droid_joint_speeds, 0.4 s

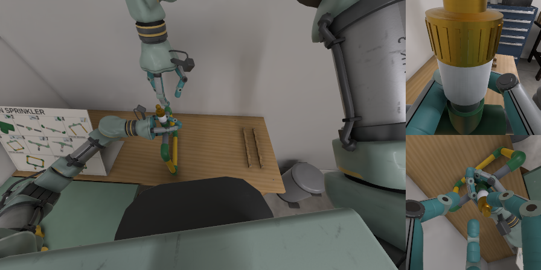R joints 129 1 -113 82 -75 94 110, 456 56 344, -1 0 -100, -36 93 0, 40, tips 0 -28 147, 24 14 146, -24 14 146. L joints 38 44 -47 105 -64 56 -144, 451 45 206, 0 -100 -8, -84 -5 54, 1, tips 0 0 145, 10 10 147, 10 -7 138. Torso joints 377. Base. Head -7 53. Camera 100 -8 603, 60 -7 -80, -12 -99 0

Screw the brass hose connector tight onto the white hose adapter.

[-0.05, -0.17, -0.02, -0.17, 0.04, -0.05, 0.48, 0.72, 0.000, 0.000, 0.000, 0.000, 0.000, 0.000, 0.000, 0.000, 0.000, 0.00, 0.00, 0.00, 0.00, -0.01, -0.01, 0.01, 1.00, 0.000, 0.000, 0.000, 0.000, 0.000, 0.000, 0.000, 0.000, 0.000, 0.000, 0.000, 0.000, 0.000, 0.00, 0.00]
